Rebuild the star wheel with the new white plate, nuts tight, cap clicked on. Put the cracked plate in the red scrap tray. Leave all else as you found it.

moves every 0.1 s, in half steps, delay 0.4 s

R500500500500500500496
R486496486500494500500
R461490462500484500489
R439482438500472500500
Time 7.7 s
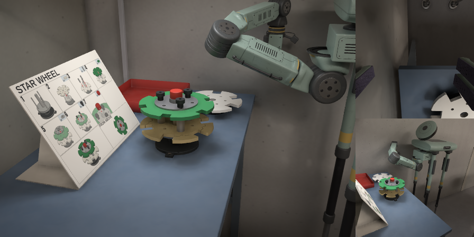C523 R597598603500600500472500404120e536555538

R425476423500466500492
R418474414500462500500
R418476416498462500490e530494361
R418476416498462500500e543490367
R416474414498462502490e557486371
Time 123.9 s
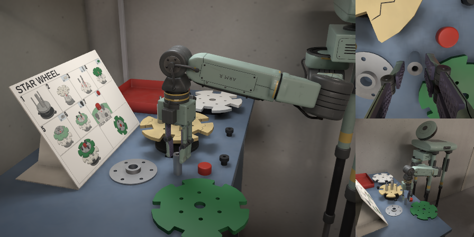C523 R498609459500600500585500448034e585568446

R515448596e491460521
R517466608e489466520
R517484610e485476518
R517496610e475494516
R519504612e469502515
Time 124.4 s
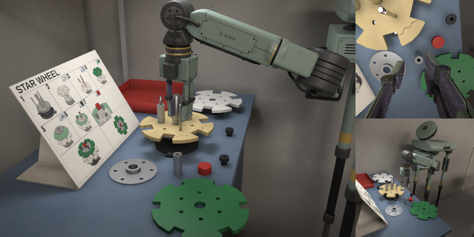C523 R500586469500600500585500448034e583557450

R518512606
R512526577
R509542546
R505564521
R501576506
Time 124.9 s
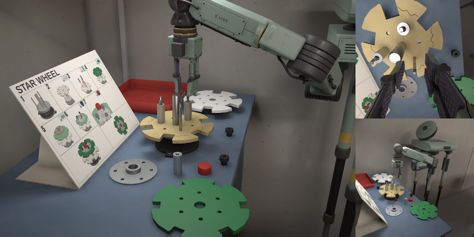C523 R506582502500600499585500448034e576551456

R498570500
R500558500
R500540500
R500524498500500500481
R500510498
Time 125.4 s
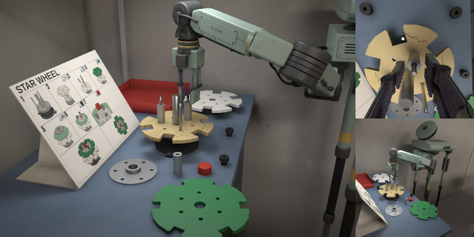C523 R507597511500600500585500448034e574558454

R500504500
hold
hold
hold
hold
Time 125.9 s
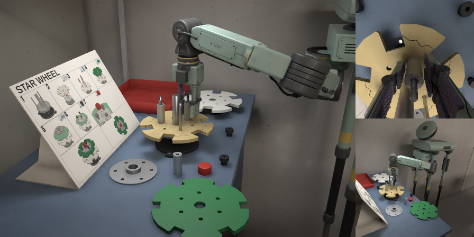C523 R507605511500600500585500448029e574561453

R500500500500500500504
hold
hold
hold
hold
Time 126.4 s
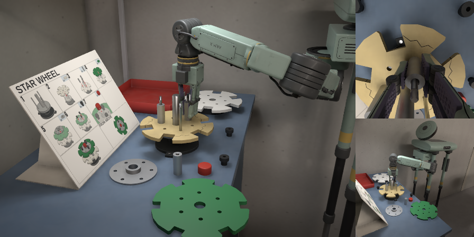C523 R507605511500600500585500448022e574561453

R500466500
R500432498
R502414498
R500416500
R502422500
R506436503
R522466518
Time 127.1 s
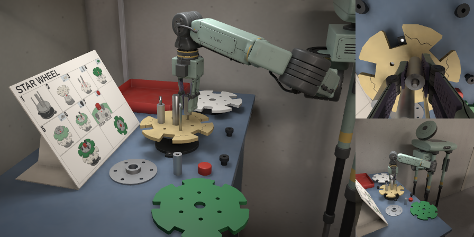C523 R507595511500600500585500448022e574556455

R543494535
R565516551e512506490
R576534560e510512487
R570564556e510518485
R560590546e507528481
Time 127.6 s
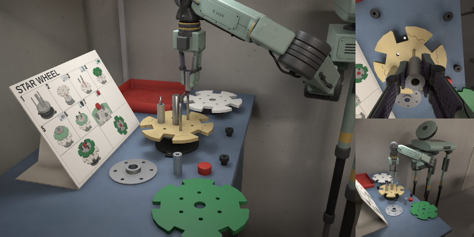C523 R511580514500600500585500448022e575549458

R541608533e499538482
R525614522
R514614512
R509604506
R504570503
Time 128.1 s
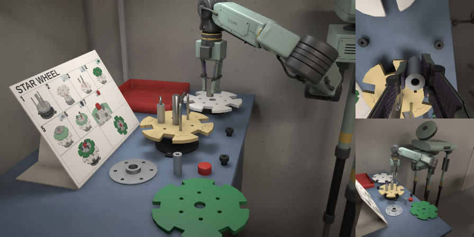C523 R527593526499600499585500448022e578553455

R502540500
R500520500
R500508500500500500512
R500502500
hold
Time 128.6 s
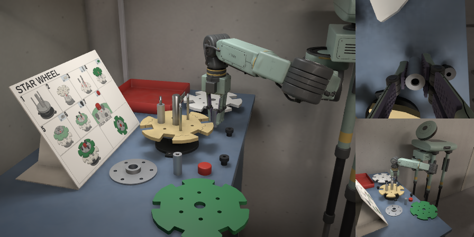C523 R531620530500600500585500448022e575564451

hold
hold
hold
R500468500
R500434500500502500500
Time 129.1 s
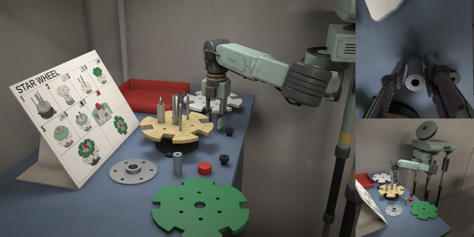C523 R531623530500600500585500448034e575565451

R496410497500514500500
R489396494500528500500
R472394485500542500500
R451396474500550500500
R427414462498554498500e470488524
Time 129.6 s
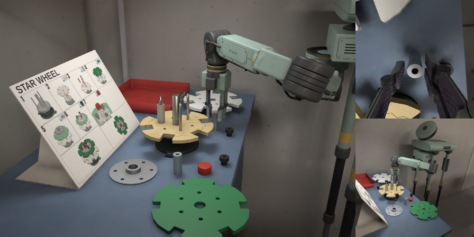C523 R531610529500600500583500444034e576561452

R410434453498554498500e478472527
R399454448498554500500e473478528
R394468443498554502500e465492529
R392486442500552502500e466488533
R398496443500550502500e466492533
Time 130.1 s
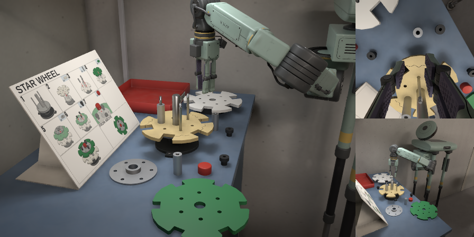C523 R515586521501600501550500414034e571556457

R424512458497542504500
R450534472497532504500
R476562486498520502500
R492578497
R498580500500502502500
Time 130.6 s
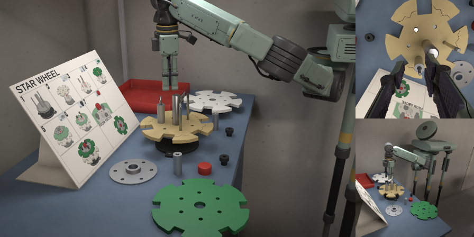C523 R491581508501600501510501400034e563554464

R500570500
R500548500
R500528500500500500481
R500512500
R500504500
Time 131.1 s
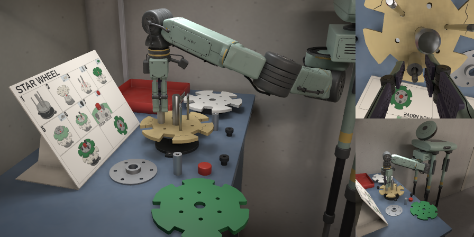C523 R486601506500600500497500400034e561565461

hold
hold
hold
hold
R500500500500500500504
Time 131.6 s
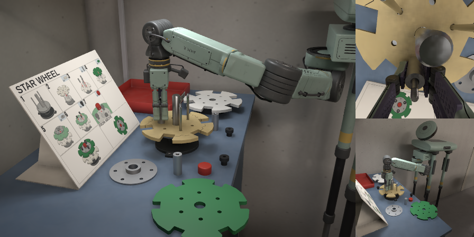C523 R486605506500600500497500400022e561567461

hold
hold
hold
hold
R500468500
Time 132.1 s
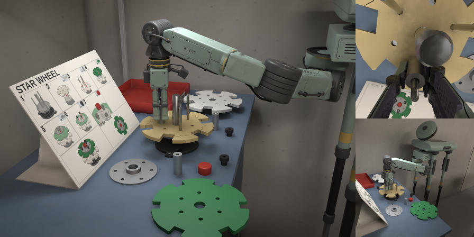C523 R486605506500600500497500400022e561567461

R500436500
R502418500
R500418500
R500420500
R503432505
R513456518
R524484538
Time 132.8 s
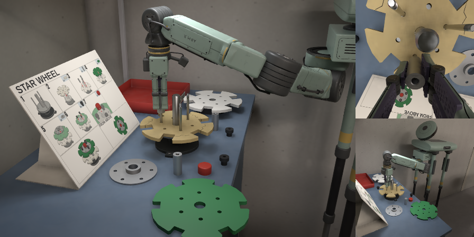C523 R486591506500600501497501400022e560559465

R537514560
R549536576
R553548585
R554554583
R550566581e492514499
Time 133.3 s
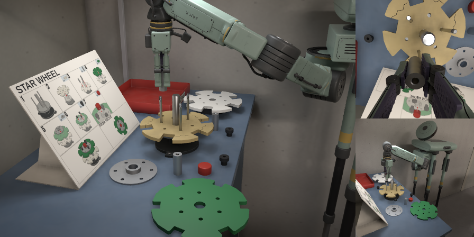C523 R489579510500600500497500400022e560553468

R545576572
R539590563
R531598549
R519596531
R511590518
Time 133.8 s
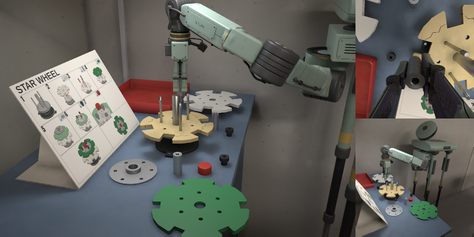C523 R503592532500600499497499400022e559557466

R505566507
R502536502
R500516500
R500508500500500500512
R500502498
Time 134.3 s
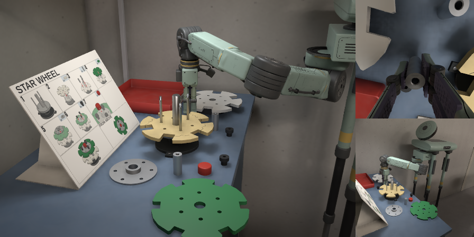C523 R510617543500600500497500400022e555567466

hold
R500500500
hold
hold
hold
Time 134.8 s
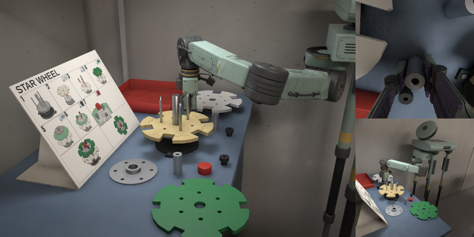C523 R510623543500600500497500400033e555569465

R500468500
R500440500
R502432500
R500444500
R500468500
hold
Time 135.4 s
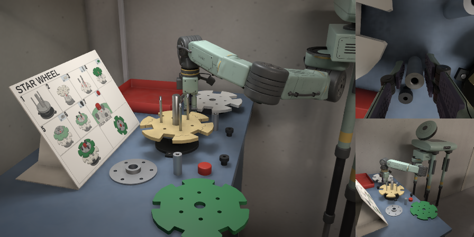C523 R510618544500600500497500400034e555566466

hold
hold
B497501500
B488502500
B476505500
